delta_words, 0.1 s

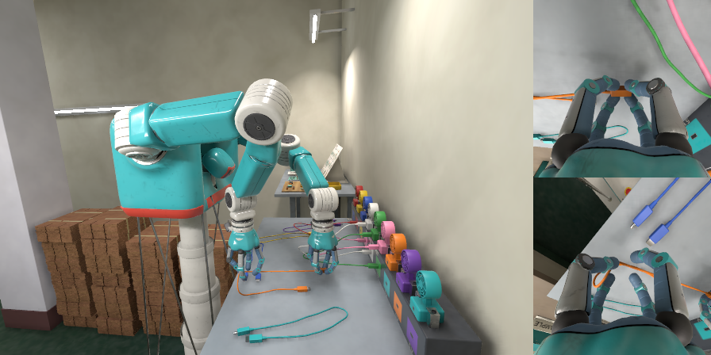R -77 404 700, 0 100 0, 99 0 -16, 25, tips 0 -15 120, 24 0 123, 0 24 123, -24 0 123. L 146 431 740, -1 100 0, 63 1 78, 14, tips 0 14 122, 14 0 122, 0 -14 122, -14 0 122. Base. Camera 465, -1 19 98, 100 5 0

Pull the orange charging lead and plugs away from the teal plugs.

R left 5 tipleft 1 open 13t500486505i501500500m500501500r499500500 L right 12 up 1 away 1 tipright 1 close 14t500483489i476500484m500525483r525500483 B500500500
